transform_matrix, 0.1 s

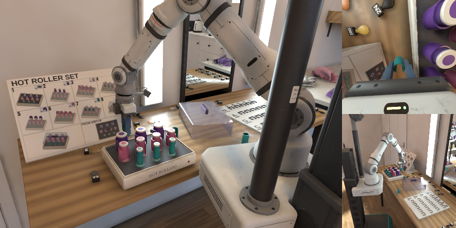R 430 418 68, 1 1 -100, -97 -25 -1, 28. Base. Camera -446 467 533, 88 -23 -41, -24 -97 3
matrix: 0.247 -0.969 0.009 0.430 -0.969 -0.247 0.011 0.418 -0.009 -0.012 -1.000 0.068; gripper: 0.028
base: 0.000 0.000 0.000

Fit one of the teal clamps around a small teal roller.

matrix: 0.492 -0.870 0.009 0.417 -0.870 -0.492 0.009 0.416 -0.003 -0.012 -1.000 0.117; gripper: 0.019
